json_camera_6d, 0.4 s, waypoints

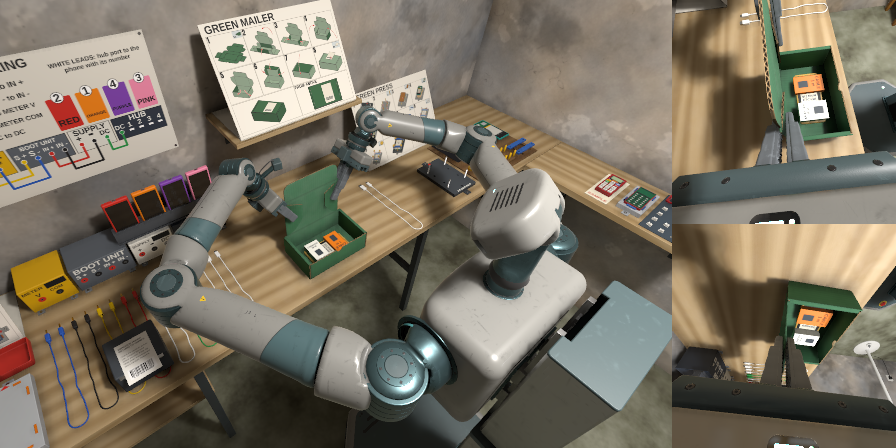R -11 -93 1216, -41 84 35, 63 54 -56, 6. L -136 -25 1146, 41 39 83, 62 55 -56, 7. Base. Camera 951, 2 -70 -71
{"right": {"position": [-0.011, -0.093, 1.216], "rotation": [0.658, 0.009, 0.753, 0.629, 0.543, -0.556], "gripper": 0.006}, "left": {"position": [-0.136, -0.025, 1.146], "rotation": [0.668, -0.744, 0.015, 0.621, 0.546, -0.563], "gripper": 0.007}, "base": [0.000, 0.000, 0.000]}

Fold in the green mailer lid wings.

{"right": {"position": [-0.008, -0.092, 1.215], "rotation": [0.662, 0.016, 0.749, 0.622, 0.545, -0.562], "gripper": 0.000}, "left": {"position": [-0.136, -0.025, 1.146], "rotation": [0.665, -0.747, 0.018, 0.625, 0.543, -0.560], "gripper": 0.000}, "base": [0.000, 0.000, 0.000]}
